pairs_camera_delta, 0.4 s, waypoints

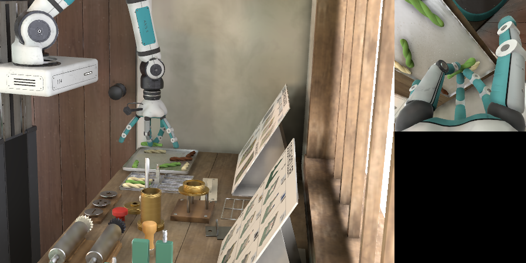R -156 34 2148, -2 97 24, 28 -22 93, 11, tips 0 -12 147, 98 -32 141, 8 11 147, -8 12 146, -98 -32 140. Base. Camera 1423, 2 -97 -24

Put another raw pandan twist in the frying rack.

position x=-2 y=-9 z=-63 rotation rx=+0.1 ry=-0.5 rz=-0.2 grip=-11 thumb thumb_x=+0 thumb_y=+5 thumb_z=-3 index index_x=+0 index_y=+0 index_z=+0 middle middle_x=-1 middle_y=-4 middle_z=-2 ring ring_x=+2 ring_y=-4 ring_z=-2 little little_x=+0 little_y=+0 little_z=+0
